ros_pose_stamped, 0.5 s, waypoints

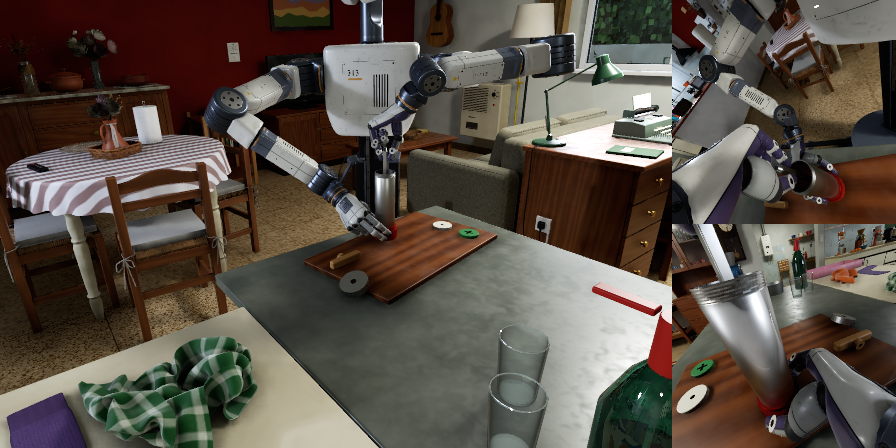R 398 65 35, -19 72 -67, 97 26 0, 57, tips 15 11 124, 24 83 125, 6 82 126, -10 43 56, -22 41 51. L 394 71 240, 3 -2 -100, 25 97 -1, 2, tips 16 -34 124, 17 -57 126, 6 -45 62, -10 -43 56, -22 -41 51. Base. Camera 1546 171 519, -91 -19 -37, -19 98 -4
right_pose: {position: {x: 0.3984, y: 0.0647, z: 0.0353}, orientation: {x: -0.557, y: -0.724, z: -0.249, w: 0.323}}
right_gripper: {position: 0.0567}
right_thumb: {thumb_x: 0.0147, thumb_y: 0.0107, thumb_z: 0.1244}
right_index: {index_x: 0.0240, index_y: 0.0825, index_z: 0.1254}
right_middle: {middle_x: 0.0064, middle_y: 0.0822, middle_z: 0.1256}
right_ring: {ring_x: -0.0097, ring_y: 0.0427, ring_z: 0.0558}
right_little: {little_x: -0.0218, little_y: 0.0414, little_z: 0.0507}
left_pose: {position: {x: 0.3941, y: 0.0708, z: 0.2399}, orientation: {x: 0.124, y: 0.992, z: -0.006, w: 0.016}}
left_gripper: {position: 0.0025}
left_thumb: {thumb_x: 0.0162, thumb_y: -0.0336, thumb_z: 0.1245}
left_index: {index_x: 0.0169, index_y: -0.0568, index_z: 0.1259}
left_middle: {middle_x: 0.0064, middle_y: -0.0453, middle_z: 0.0624}
left_ring: {ring_x: -0.0100, ring_y: -0.0434, ring_z: 0.0557}
left_little: {little_x: -0.0218, little_y: -0.0413, little_z: 0.0511}
base: {forward: 0.0000, left: 0.0000, turn_left: 0.000}

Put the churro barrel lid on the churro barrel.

right_pose: {position: {x: 0.3983, y: 0.0652, z: 0.0351}, orientation: {x: -0.557, y: -0.724, z: -0.249, w: 0.323}}
right_gripper: {position: 0.0426}
right_thumb: {thumb_x: 0.0185, thumb_y: 0.0547, thumb_z: 0.1114}
right_index: {index_x: 0.0218, index_y: 0.0591, index_z: 0.1214}
right_middle: {middle_x: 0.0059, middle_y: 0.0599, middle_z: 0.1191}
right_ring: {ring_x: -0.0099, ring_y: 0.0425, ring_z: 0.0559}
right_little: {little_x: -0.0213, little_y: 0.0410, little_z: 0.0516}
left_gripper: {position: 0.0179}
left_thumb: {thumb_x: 0.0152, thumb_y: -0.0237, thumb_z: 0.1244}
left_index: {index_x: 0.0149, index_y: -0.0697, index_z: 0.1256}
left_middle: {middle_x: 0.0064, middle_y: -0.0443, middle_z: 0.0713}
left_ring: {ring_x: -0.0099, ring_y: -0.0414, ring_z: 0.0629}
left_little: {little_x: -0.0209, little_y: -0.0393, little_z: 0.0574}
base: {forward: 0.0003, left: -0.0003, turn_left: -0.001}
